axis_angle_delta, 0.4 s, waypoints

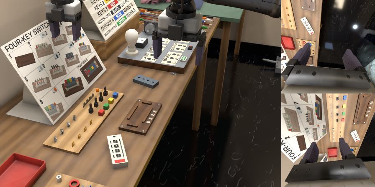R 354 -431 1093, 0 0 -100, -8 100 0, 60. L 477 -39 1141, 0 0 -100, 0 100 0, 94. Base. Camera 1263 151 1528, -80 -29 -53, -35 94 0

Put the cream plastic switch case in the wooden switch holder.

right position: 7.8 11.5 -6.0; rotation: 0.01 0.00 1.00 13.8
left position: 0.0 0.0 0.0
base: 0.0 0.0 0.0
